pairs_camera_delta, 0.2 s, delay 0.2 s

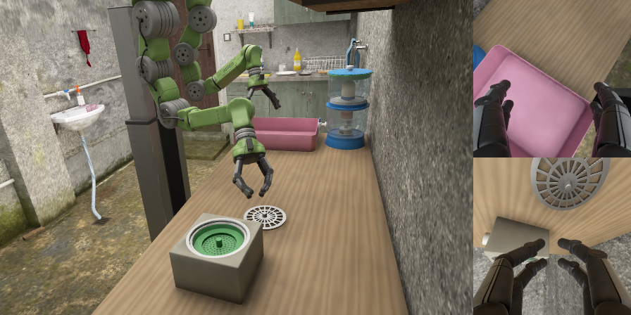R 52 91 836, 16 91 -37, 99 -12 11, 19, tips 18 -18 147, 18 17 147, -18 17 146, -18 -17 147. L 114 -221 1395, 19 98 -3, -96 18 -21, 126, tips 18 74 147, 18 -74 147, -18 -74 147, -18 74 147. Base. Camera 529, -7 -92 -38

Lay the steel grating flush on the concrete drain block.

R: position x=+24 y=+17 z=+60 rotation rx=-0.2 ry=+0.0 rz=+0.1 grip=+5 thumb thumb_x=+0 thumb_y=-2 thumb_z=+0 index index_x=+0 index_y=+3 index_z=+0 middle middle_x=+0 middle_y=+3 middle_z=+0 ring ring_x=+0 ring_y=-4 ring_z=+0 | L: position x=+0 y=+0 z=+0 | base forward=+0 left=+0 turn_left=+0.0
